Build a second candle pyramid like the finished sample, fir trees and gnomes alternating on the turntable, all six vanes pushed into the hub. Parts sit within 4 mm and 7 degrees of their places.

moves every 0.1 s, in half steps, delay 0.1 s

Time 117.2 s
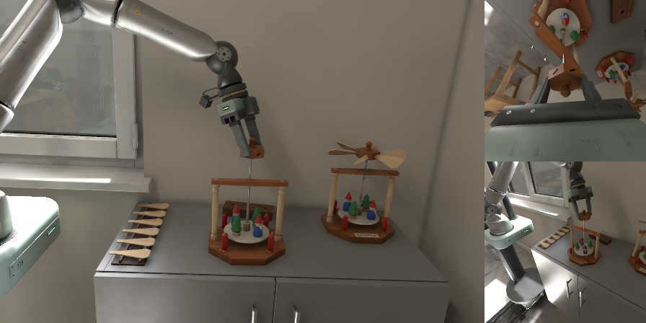C517 R510563472536591482545500589056e403483470

R500510500
R500510500
R500514500
R500500500
hold
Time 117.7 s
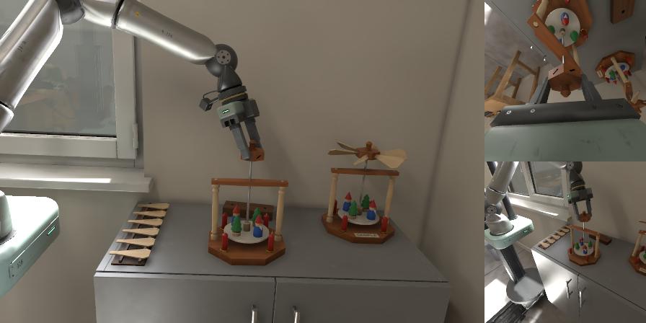C517 R510564472537591482545500589056e403483471

hold
hold
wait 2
R498492501
R498484501
R500486500
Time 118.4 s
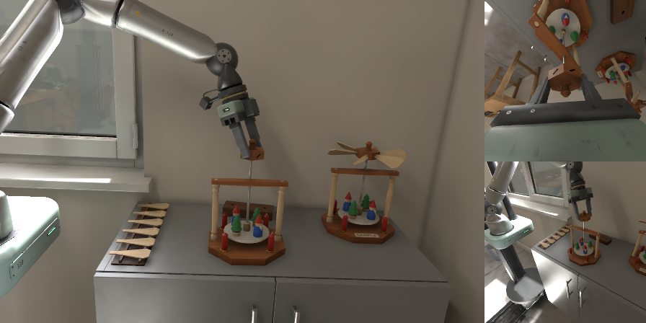C517 R510563472536591482545500589056e403483470

hold
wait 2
R500502500
R498508501
R499510503
R499512503
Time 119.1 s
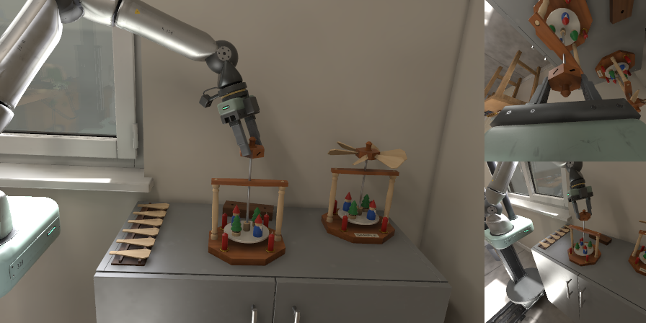C517 R510563472536591482545500589056e403482470

R498512501
R500510500
R500510500
R500512500
R500512500
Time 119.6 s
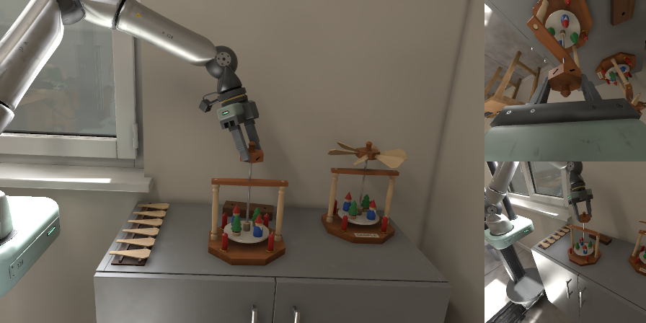C517 R510566473536591482545500589056e403483471

R500512500
R500510500
R500510500
R500508500
hold
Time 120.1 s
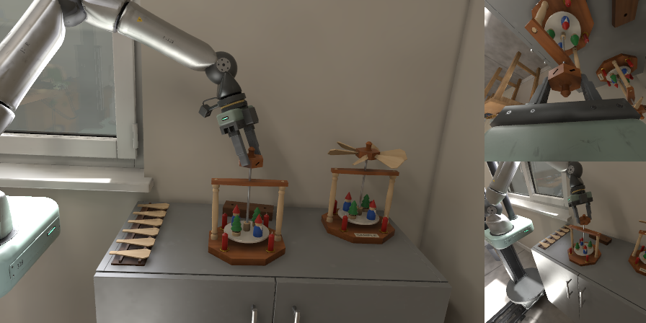C517 R510569473536591482545500589056e404484472

hold
R500502500
R500502500499500498510
hold
hold
hold
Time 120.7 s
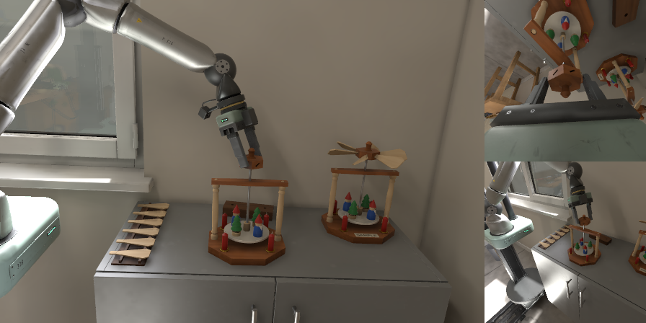C517 R509569473537591481545500589066e404484472

hold
R496488502
R489472505
R475462508501500502500
R462462509502496504496
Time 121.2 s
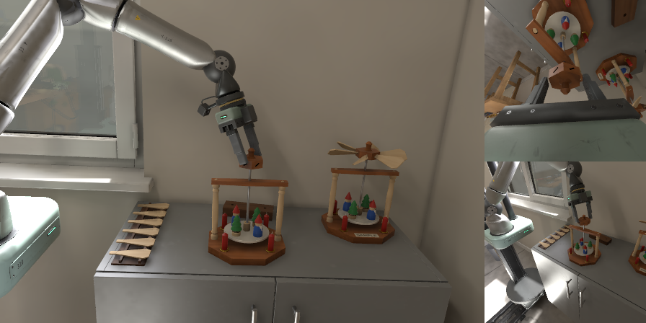C517 R508566473537591481545500589066e402483471

R445490502502492508500
R432532493503486512500
R424560490503484514497
R421568488503482516495
R420568490503482516500
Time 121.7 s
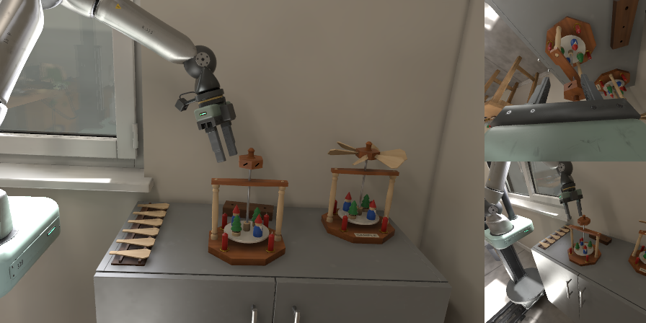C517 R493569473531594487537501593059e394476464

R421566488503482516497e490486480
R421566489503482516500
R421566489503484514500
R421566488503484514500
R421564488503482516495
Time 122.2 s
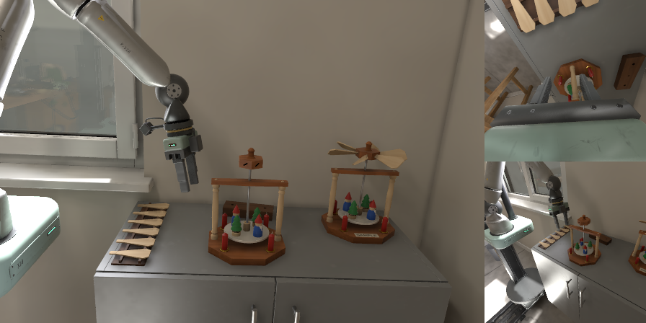C517 R470588470519598494520502598054e392472458

R422564487503482516500
R421564488503482516500
R423566489503484516500
R432566489504486513500
R452560492503490510500
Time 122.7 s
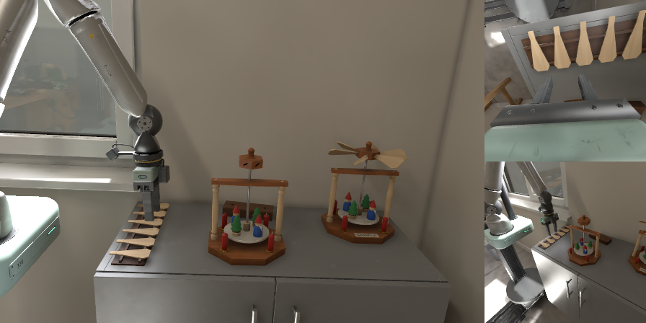C517 R448606466505600499503501600049e397472456

R476546496502494504497
R493528499501498502500
R499510498
hold
hold
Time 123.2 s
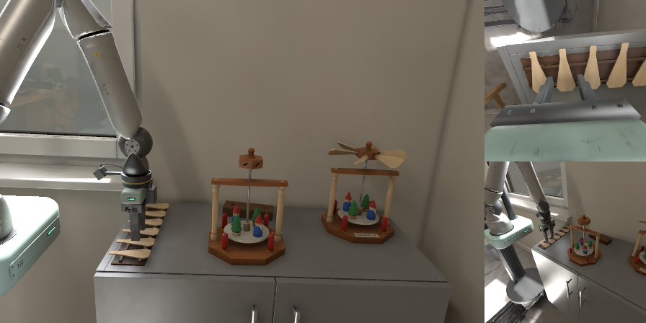C517 R442617465500600500498500600046e405476457

hold
hold
R501516502
R501530502
R502530499
R501522497
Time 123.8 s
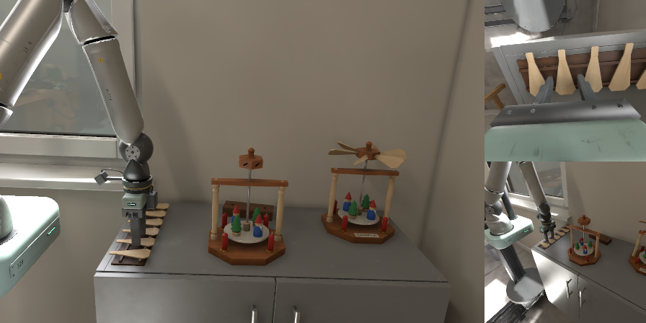C517 R442621465500600500498500600046e408478459

R500516500
R501508502500500500460
R500502500500500500460
R500502500500500500465
hold
R500498500
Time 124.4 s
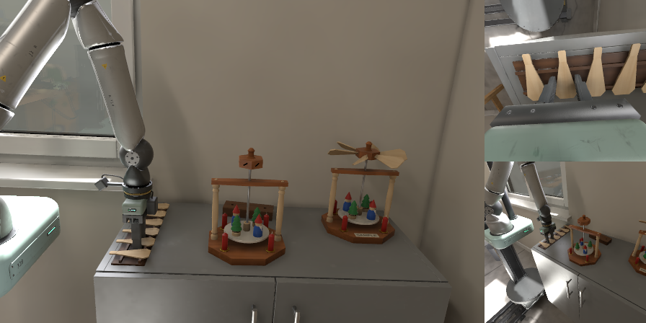C517 R442624465500600500498500600035e412480459

R500482500
R505464497502502499500
R532452493507512496500e471476476
R562446490511520495500e482478464
R581444487514528493500e498480454
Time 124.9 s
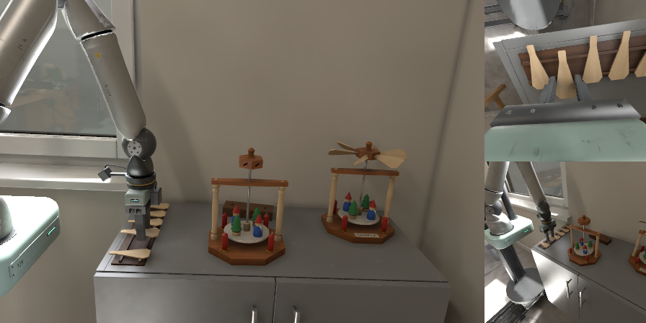C517 R447615464502600504504496600035e407476456

R591446482517532489500e507484454
R596448482519532489500e509488460
R598446481519534489500
R599446483519534489500
R597446484519532489500
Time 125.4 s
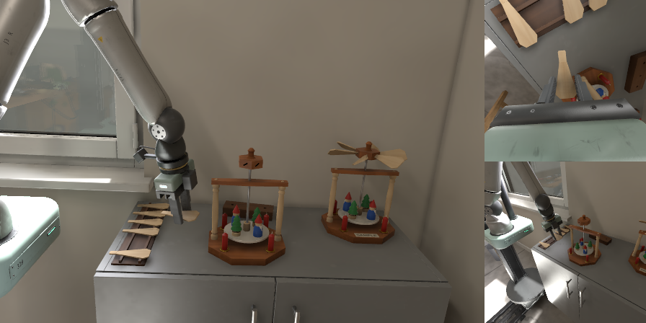C517 R473600459515597518533478592035e408472445

R596446482519532489500
R595446480520534490500
R598446481520534490500
R598446481517532489500
R597446479517532489500
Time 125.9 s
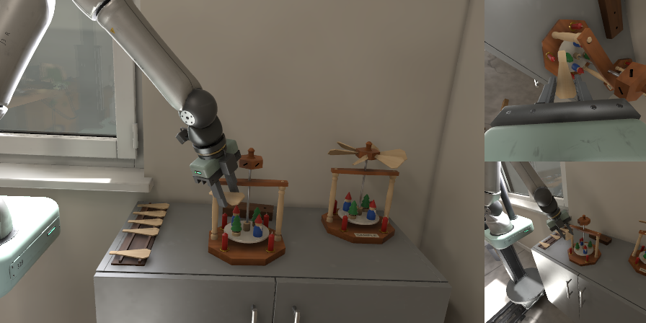C517 R500585454531591528556459572035e412472439

R596444482519532489500
R591446487519532489500e520512504
R578450495517530489500
R538470515510518493500
R498490528503506496500
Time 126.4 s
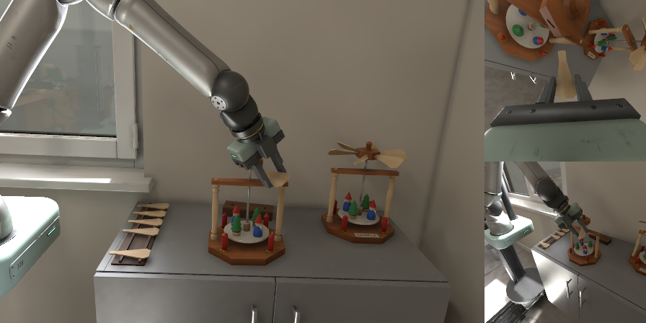C517 R523571451548582531569443545035e418475439

R486498522
R495500507
R500502500501500502500
R500500500
R500500500500500500500
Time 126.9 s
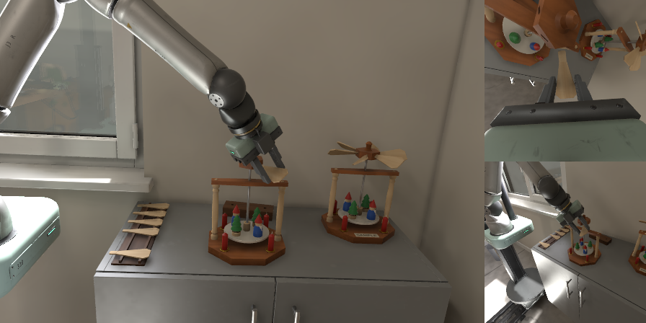C517 R522570455548582531569443544035e416474440

hold
R497500504
R496498506500502500500
R495498507
R495500507
R495500507
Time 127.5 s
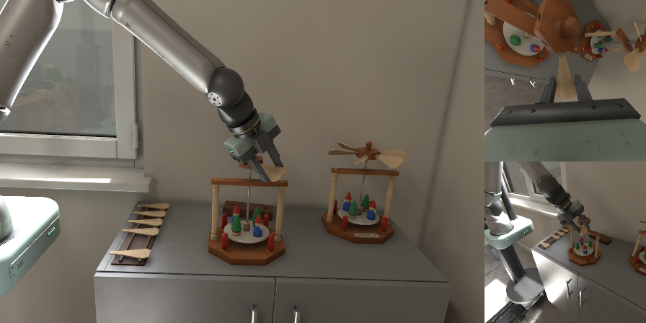C517 R521570456549582530569443543035e415474441

R495500509
R496500506
hold
hold
hold
R497500504
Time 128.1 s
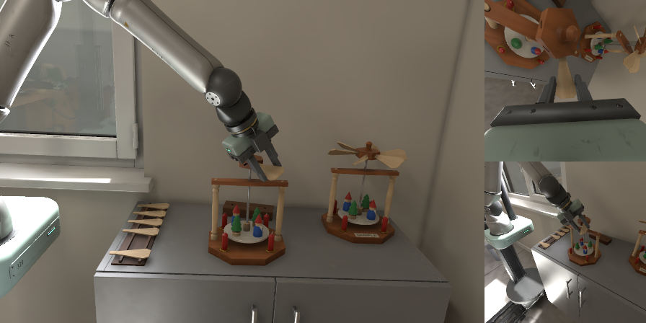C517 R520570457549582530570443543035e415474441

R497500508499498498500
R495500509
R496500506
R497500504
hold
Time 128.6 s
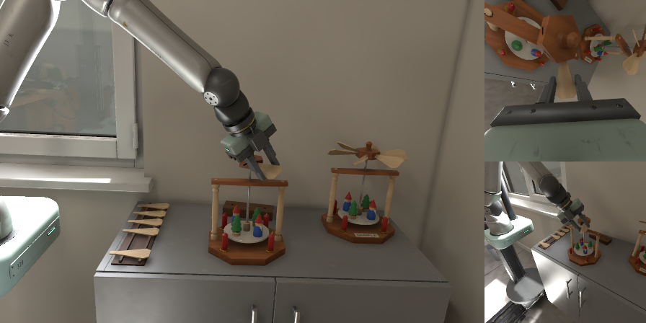C517 R519570459549582530569442544035e414473441

hold
R500500500500500500510
hold
hold
hold
R497498499
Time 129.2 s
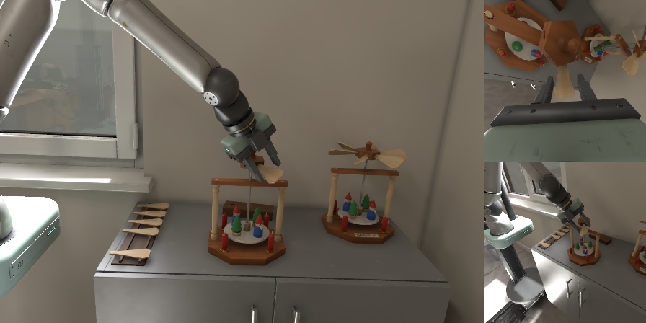C517 R519570459549582530569442544045e414473441

R488486493
R472478485498496501500
R445504474489484505500
R422540467479472508500
R414560464476468510500
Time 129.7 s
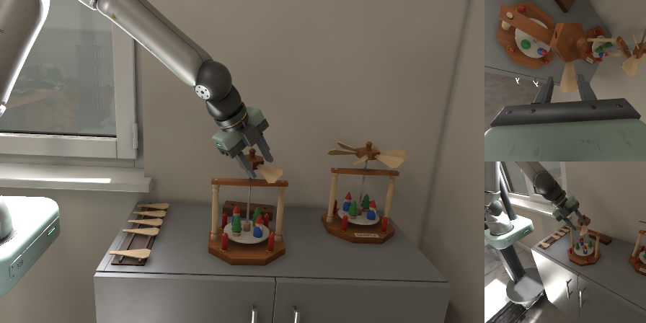C517 R512568456546583530567445550045e409470438

R413564462474468510500
R411566468474466510500
R409566473475464512500
R406564481476464514500
R404562489478464513500e494500514
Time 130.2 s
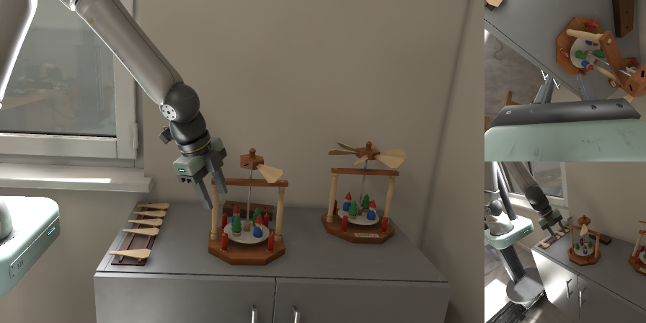C517 R487586447530593521550466580045e405468435

R402558499480464514500
R402556508481462516500
R402554514481462516500
R402552519483464515500
R405552520485466514500
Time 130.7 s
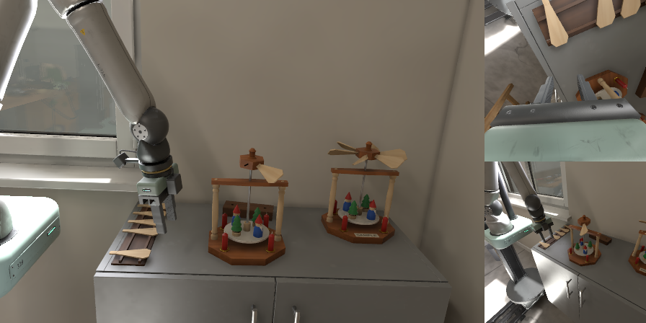C517 R460602447511599509520489597045e403469440

R414552520485468514500
R446550513491480509500
R478542504497492504500
R495524498
R500508500
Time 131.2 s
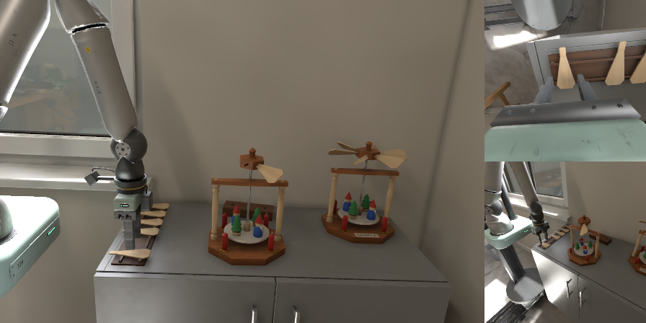C517 R442616451501600500497500600045e408473449

hold
hold
hold
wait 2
R503498501
hold
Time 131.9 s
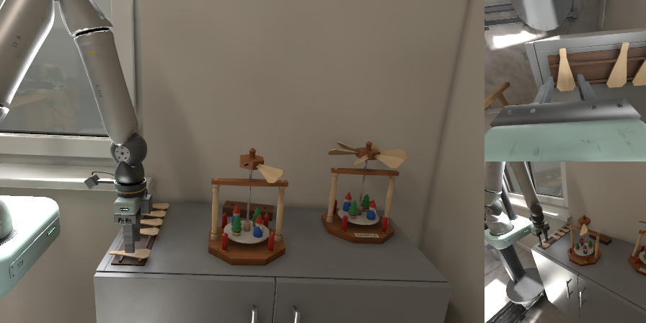C517 R442617451501600500497500600045e409474449

hold
hold
R498516501
R498530501
R500530500499500503500
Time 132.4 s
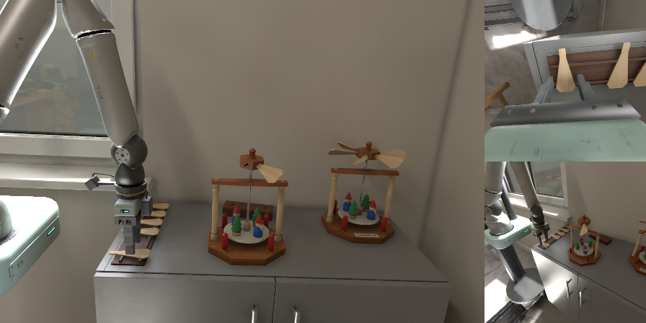C517 R442619451501600500498500600045e411474449

R500524500
R500516500500500500500
R500508500500500500460
R500502500500500500460
R500500500500500500465
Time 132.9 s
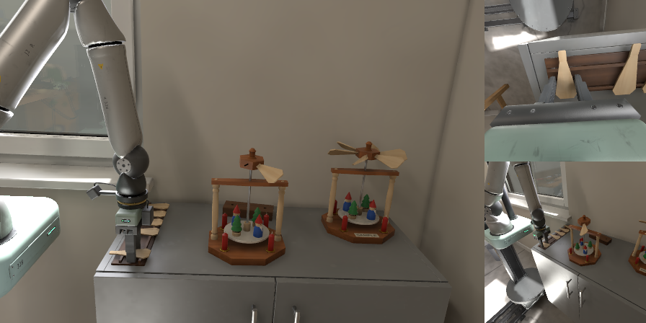C517 R442624451500600500498500600035e417478450

hold
R500498500
R500484500
R504466500502504499500
R518452500507522496500
R536446500511540495500e458474478
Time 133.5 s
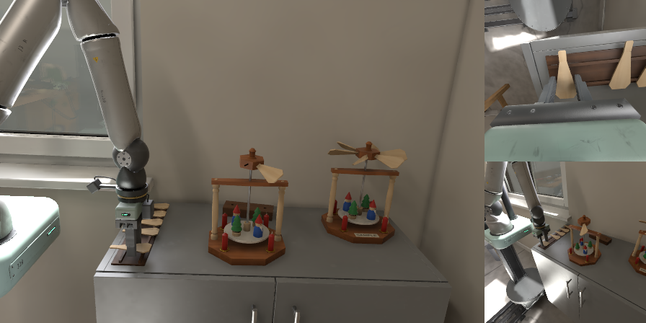C517 R443618451500600501501499600035e413476449

R549448500514552493500e465478479
R555452500515558490500
R557454499515562490500
R555452500516562492500
R557452499516560492500
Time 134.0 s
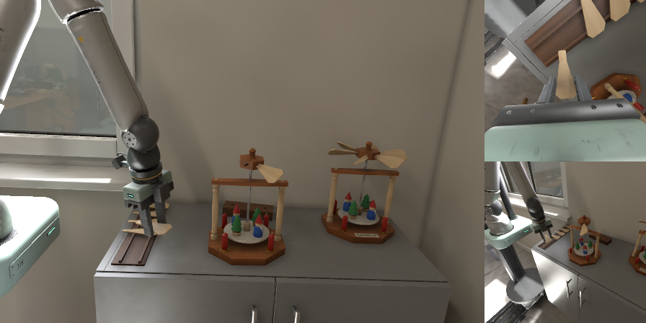C517 R457604451512599512551483584035e404470443

R557452499515560490500
R559452498514560489500
R558452496511562486500
R559452493506562484500
R556454493502560481500
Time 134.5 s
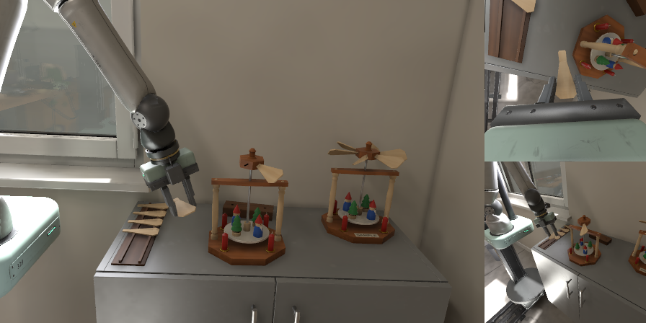C517 R473591450530595513586467539035e398467440

R560454491500562482500
R557452490500562482500e466530599
R556450493499562480500e468544616
R556450493499562480500e473560622
R556454497500558482500e484578623
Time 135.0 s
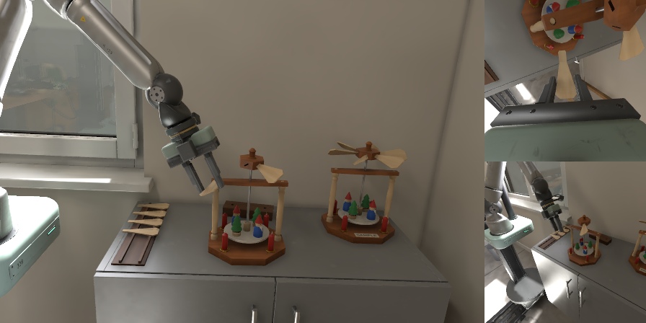C517 R489577448547588490587452486035e389473461

R554460509501550484500
R540476523499530489500
R525494528500510496500
R511500517
hold
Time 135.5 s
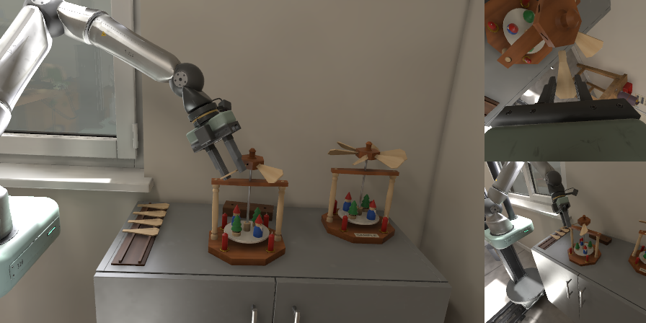C517 R500570452550583475573444462035e388490485

hold
hold
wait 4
R501502502501500502500
R502500504
R504500507503500501500
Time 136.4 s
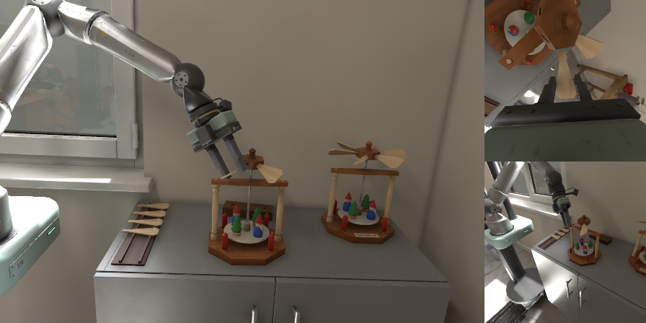C517 R500571452550583476574445462035e388490485

R504500509
R504500509
R504500509
hold
hold
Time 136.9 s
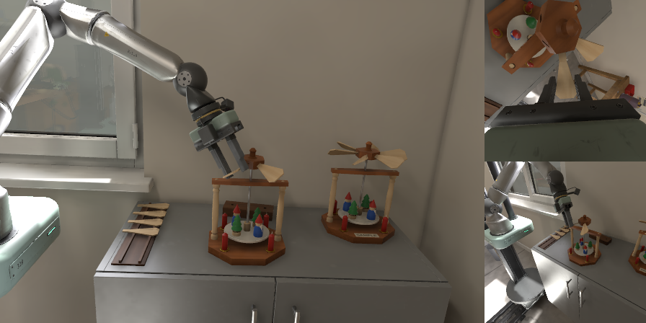C517 R501571455549584477574445461035e389491485

R500500500
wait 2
R500498500
hold
R501500502
R501504502
R501502502
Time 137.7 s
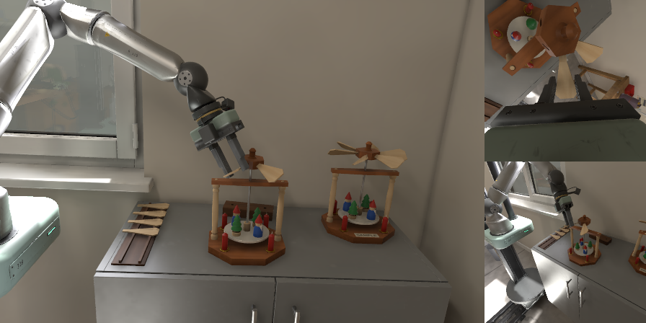C517 R501570455549584477574445461035e389491485

R501498502
R501498502
hold
hold
R502500504498500501500
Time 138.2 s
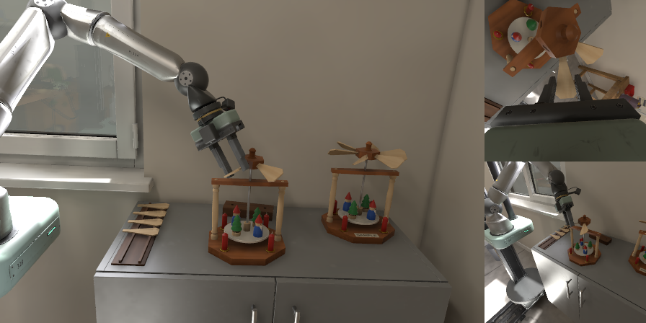C517 R502570455549584477574446461035e389491486

R502500508
R503500510
R504500507
hold
hold
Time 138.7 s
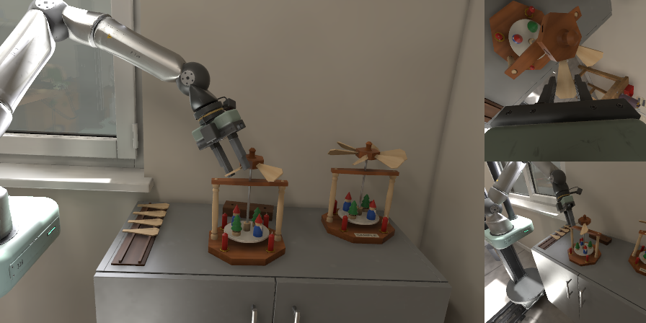C517 R502570457549584476574445461035e389493487

hold
R500500500500502500510
hold
hold
hold
R495490503
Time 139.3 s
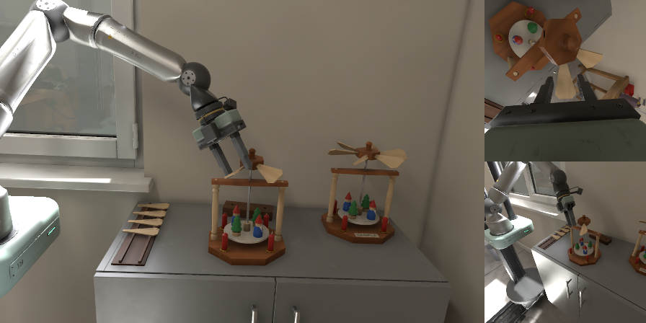C517 R502570457549584476574445461045e389493487

R486474507498498501500
R484456508495488507500
R491438504490470516500
R485456505486456522500
R465500510484448526500
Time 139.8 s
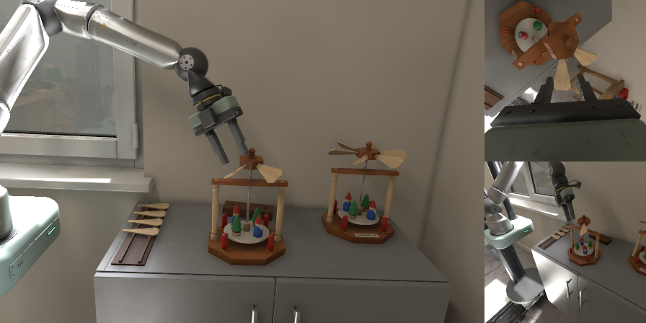C517 R500561459546586477581449472045e386488483

R448538521484444526500
R438556524485444525500
R432562524487444524500
R432564524487444524500
R434564523487444524500
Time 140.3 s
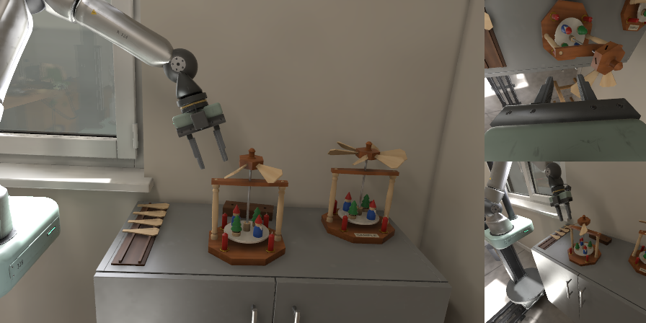C517 R485570464535593486592469525045e383478471

R433564522487444524500
R431562523491444522500
R432562524494442521500
R434562523498440519500
R434562523501440520500
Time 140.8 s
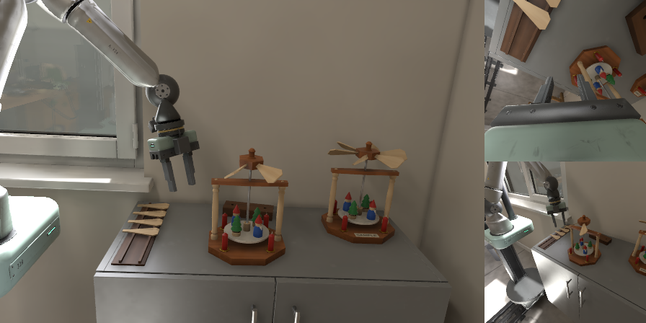C517 R466588470521597492568492573045e385474464

R432562524501440520500
R433562526500440518500
R434562523502442517500
R438564519502446517500e537518516
R453560514500458513500
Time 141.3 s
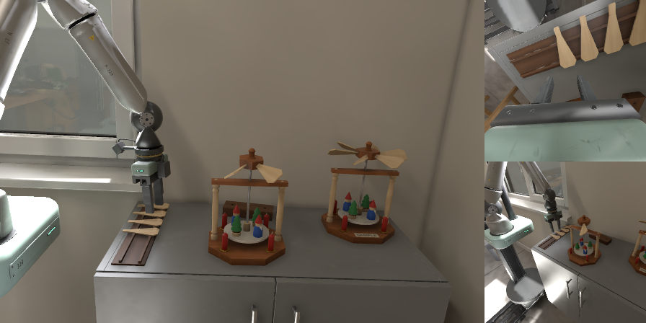C517 R448606477506600499517500598045e393474461

R475550508499480507500
R495530503501494502500
R500512500
hold
hold
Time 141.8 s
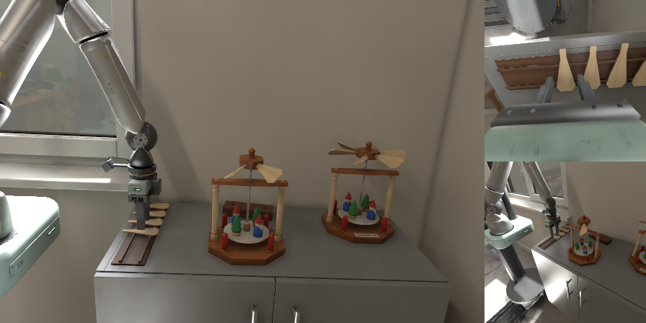C517 R441617479500600500497500600045e400478466

hold
hold
R500514500
R500528500
R503530501
R500524500
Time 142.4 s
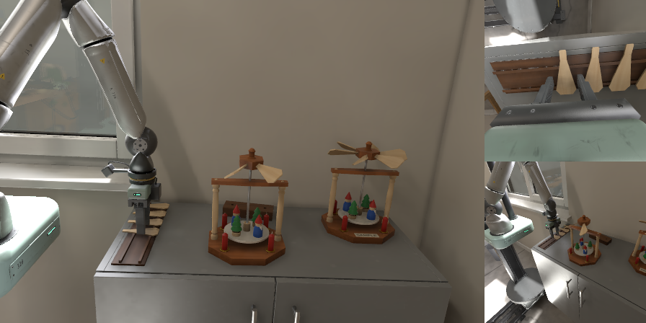C517 R441621479500600500498500600045e403480467

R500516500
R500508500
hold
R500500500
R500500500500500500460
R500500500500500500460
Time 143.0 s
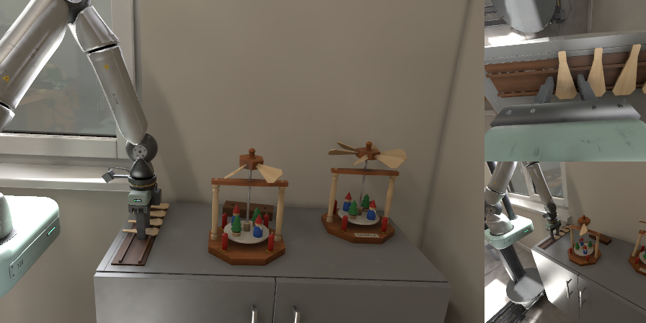C517 R441624479500600500497500600045e406482468

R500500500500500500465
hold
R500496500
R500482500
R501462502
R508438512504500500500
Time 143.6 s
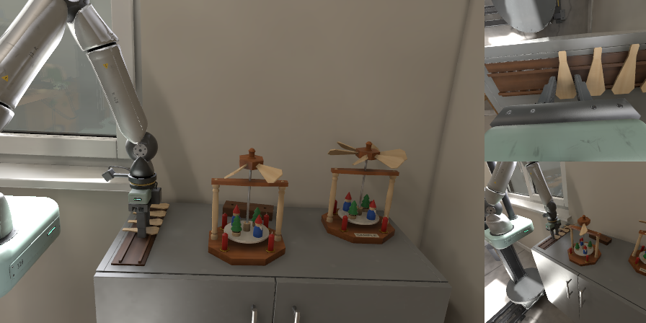C517 R441622479500600500497500600034e404481468

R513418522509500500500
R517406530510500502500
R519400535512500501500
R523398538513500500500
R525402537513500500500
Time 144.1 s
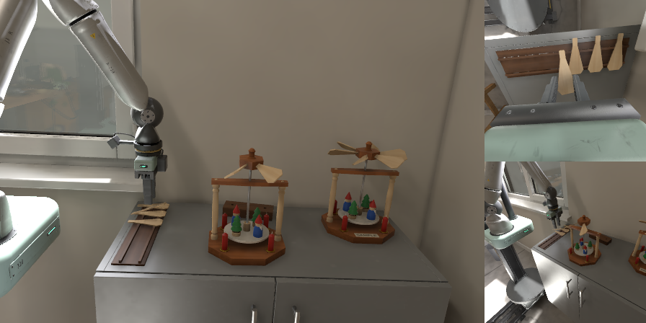C517 R445599485500600508498492600013e393471455

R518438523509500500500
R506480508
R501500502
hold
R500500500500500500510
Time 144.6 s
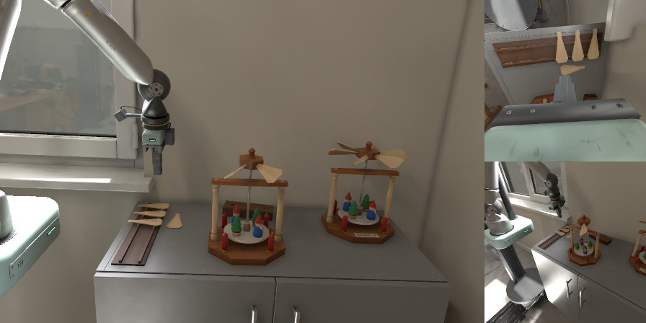C517 R449585490500599515498485599000e390467448

R496512502498500501500
R490532503496500500524
R482558504490500498500
R475582508487500500516
R474596510485500501500
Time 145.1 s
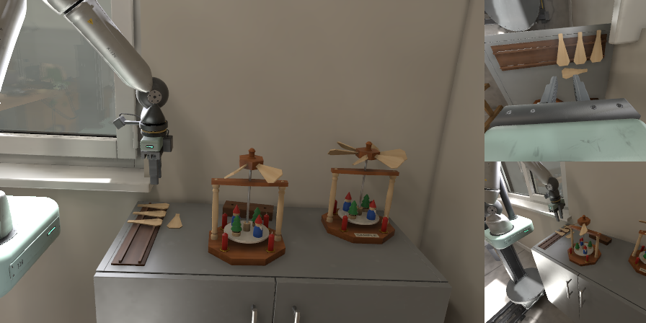C517 R447592491500599511498489599029e392469453

R475598508486500498500
R480580505490500498500
R492556502496500500500
R500532500
R500512500
